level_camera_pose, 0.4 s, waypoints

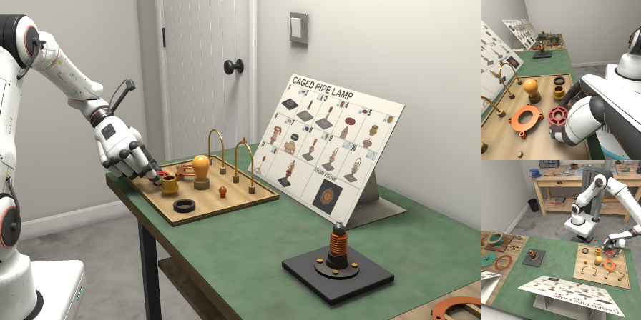R -228 518 1303, 59 80 12, 19 1 -98, 31, tips 21 31 176, 21 104 178, 9 62 92, -14 58 82, -30 58 75. Camera 554, 0 35 94, 100 1 0
R443629576559580512519501402031t500500500i500500500m500500500r500500500l500500500

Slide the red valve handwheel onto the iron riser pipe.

R447615572559580513521501402016t501515497i502485498m500502498r500502498l500501498
